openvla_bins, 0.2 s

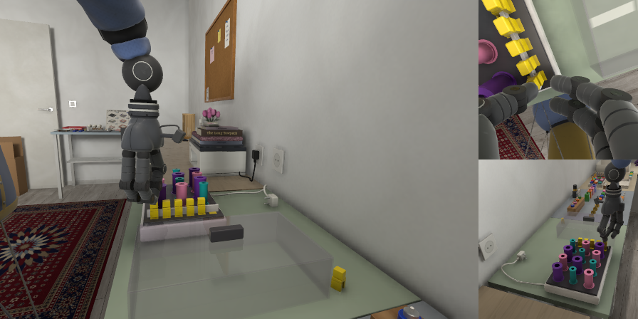R -204 86 557, -4 98 19, -12 18 -98, 14, tips 0 -37 174, 15 -1 170, -15 -1 170. Base. Camera 301, 4 -98 -18

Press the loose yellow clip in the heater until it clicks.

127 137 129 128 128 128 24 128 128 128 128 128 128 128 128 128 128 128 128
